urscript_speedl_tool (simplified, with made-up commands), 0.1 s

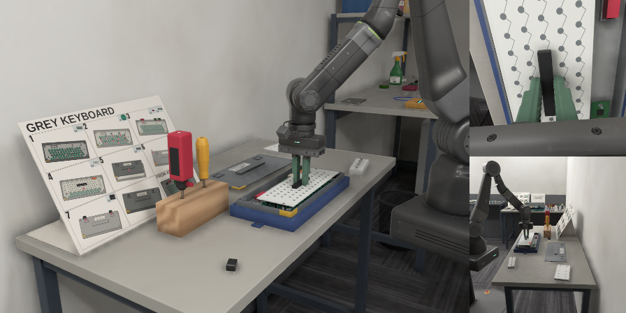R 165 388 1085, 0 100 0, -83 0 56, 13. Base. Camera 448, -1 28 96, 100 2 0

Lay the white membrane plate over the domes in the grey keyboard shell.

speedl(in_tool([0.001, -0.001, 0.020, -0.03, 0.02, 0.04]), a=5)
rq_move(255)
set_base([0.000, 0.000, 0.00])
